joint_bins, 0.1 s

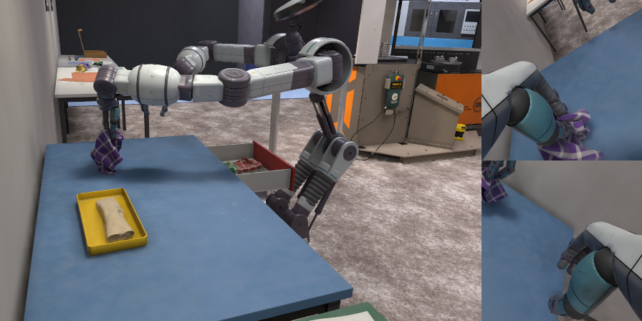R joints 115 60 -96 122 42 -66 74, 721 -216 996, 15 0 -99, 99 0 15, 50, tips 21 23 153, 30 93 154, 6 94 154. L joints 108 17 -73 40 108 -78 -68, 942 79 985, -1 0 -100, -7 100 0, 0, tips 20 -43 154, 30 -63 155, 6 -64 154. Torso joints 451. Base. Camera 1069 1715 1433, -36 -87 -33, -93 37 4

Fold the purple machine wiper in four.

128 128 128 128 128 128 128 107 128 128 128 128 128 128 128 128 128 130 130 129 132 127 127 133 0 128 128 128 128 128 128 128 128 128 128 128 128 128
